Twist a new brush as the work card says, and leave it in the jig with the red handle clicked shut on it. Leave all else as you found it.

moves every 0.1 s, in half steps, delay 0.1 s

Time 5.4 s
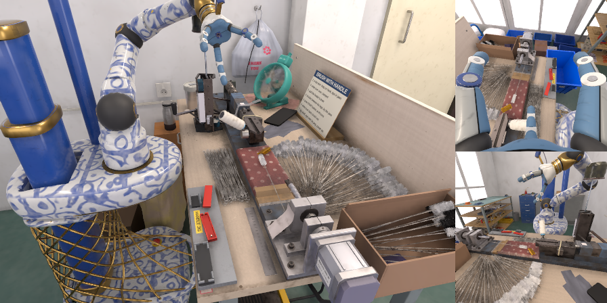C531 R499540439531550419410543492142t500418647i571541647m429541647e411540520

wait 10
Rt500506500i495497500m505497500
Rt500512500i490494500m510494500
Rt500511500i490494500m510494500
Rt500509499i491495499m509495499
Rt500506500i491495500m509495500
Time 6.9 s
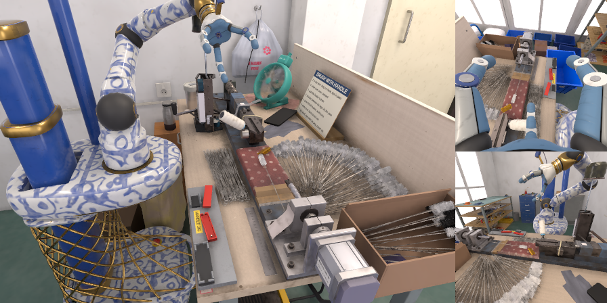C531 R499540439531550419410543492124t500430647i560535647m440535647e411540520

Rt500505500i490495500m510495500
Rt500506500i490494500m510494500
Rt500507500i490494500m510494500
Rt500508500i490494500m510494500
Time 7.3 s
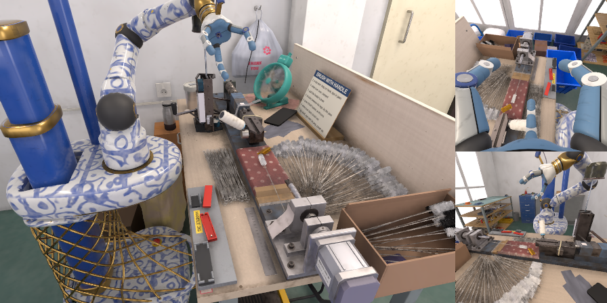C531 R499540439531550419410543492101t500438647i549528647m451528647e411540520

Rt500508500i490494499m510494499
Rt500508500i490494495m510494495
Rt500508500i490494491m510494491
Rt500508500i489494487m511494487
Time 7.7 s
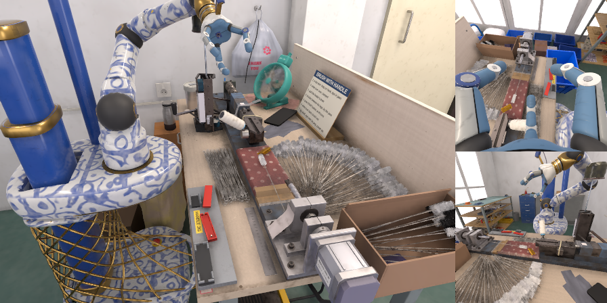C531 R499540439531550419410543492075t500447647i536521644m464521644e411540520

Rt500510496i490494490m510494490
Rt500512492i490494495m510494495
Rt500512489i491495498m509495498
Rt500512490i490494500m510494500
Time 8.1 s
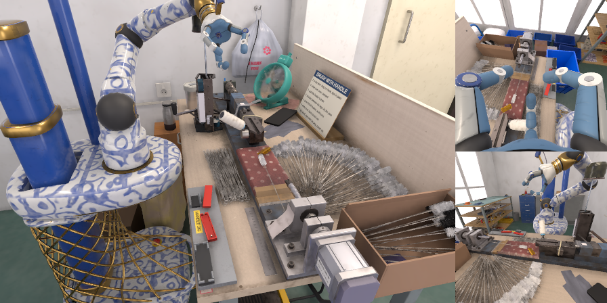C531 R499540439531550419410543492046t500461641i524514633m476514633e411540520

Rt500510494i495497500m505497500
Rt500508497i496497500m504497500
Rt500506499i498499500m502499500
Rt500505499
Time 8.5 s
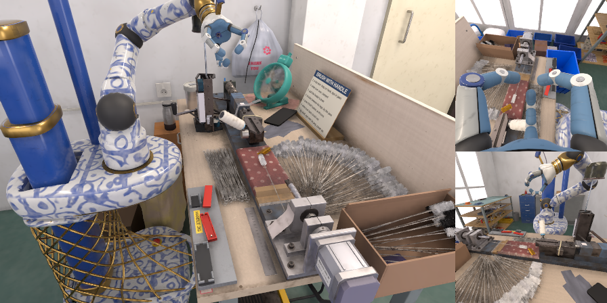C531 R499540439531550419410543492027t500473633i517509633m483509633e411540520

Rt500504500
Rt500506500
Rt500503500
Rt500504498i493496496m507496496
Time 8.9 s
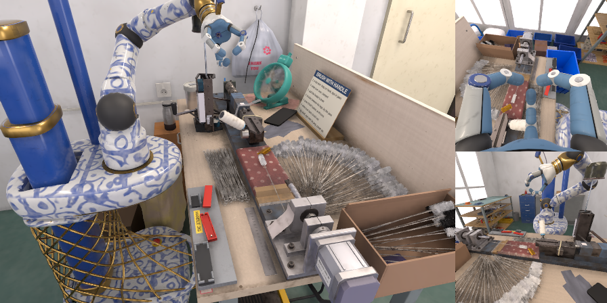C531 R499540439531550419410543492022t500480633i516509633m484509633e411540520

Rt500502500i499500500m501500500
Rt500504498i495497497m505497497
Rt500501501i503502502m497502502
Ri503501501
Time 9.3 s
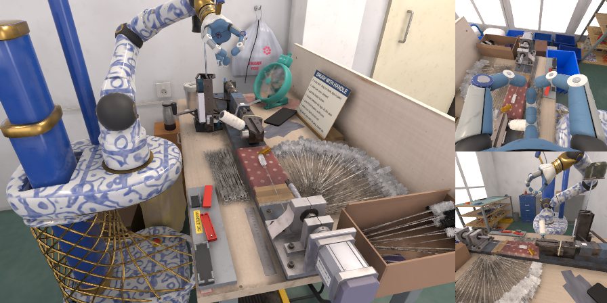C531 R499540439531550419410543492013t500483631i512507631m488507631e411540520

hold
hold
R499500498
R496500493503500501500
R490500487507500500500
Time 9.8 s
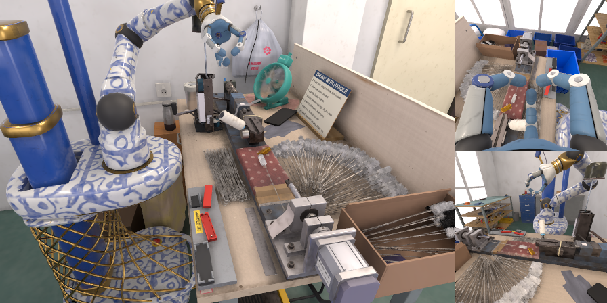C531 R499540439531550419410543492019t500483633i515508632m485509633e411540520

R483500477514500500500
R477504467520500502500e481454469
R473512458523500502500e477442460
R469520451527500505500e479438452
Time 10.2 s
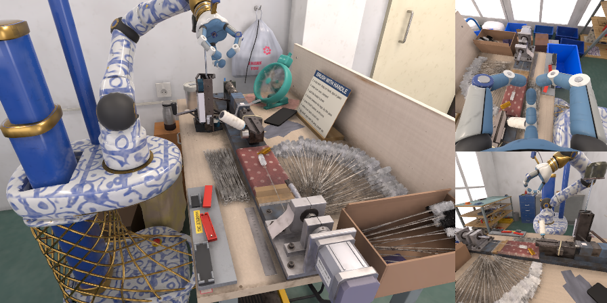C531 R495541434530558424410543497019t500483633i515508633m485509633e409534516

R466532446533500508500e481432439
R464546442539500509500e483426428
R461562442542500514500e487424416
R460580447544498517500e493426403
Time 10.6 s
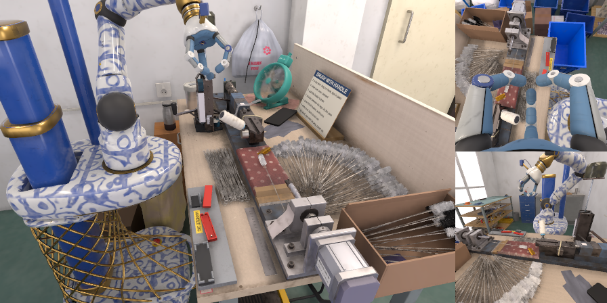C531 R488549423527576442408538507019t500483633i515508633m485509633e404518503

R459598453549498521500e503430392
R462604465549496521500e510434380
R485578483541488512500e501450384
R511542498529482501500e491466399
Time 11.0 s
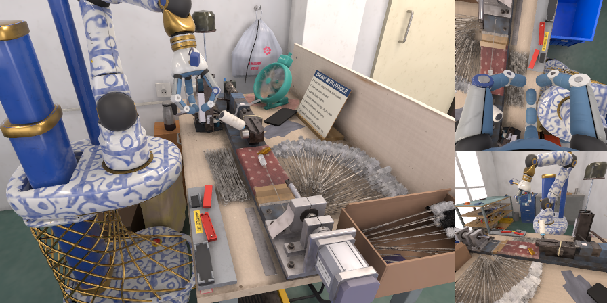C531 R479571414515595474403519515019t500483633i515508633m485509633e404503478

R526526500522480493500e494478412
R531528500518482496500e506482419
R530536503516484499500e521486423
R529544505515484502500e531490433
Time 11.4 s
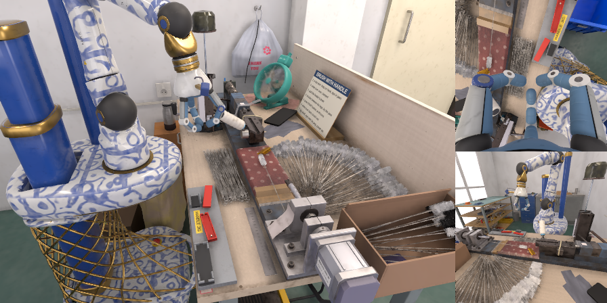C531 R483579414518598495402518504019t500483633i515508633m485509633e404497457

R527548505512484504500e542494443
R524550504509486506500e547496454
R520550506504488507500e550498466
R518548506501488509500e551500480
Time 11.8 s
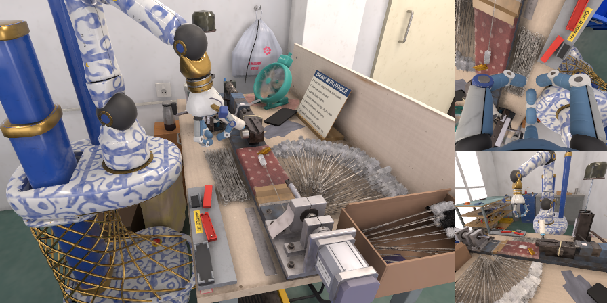C531 R489590416513599507401514494019t500483633i515508633m485509633e414495444

R514544503498488508500e552502489
R513540501495490508500
R510534501494490509500
R507528500494490506500e536504508
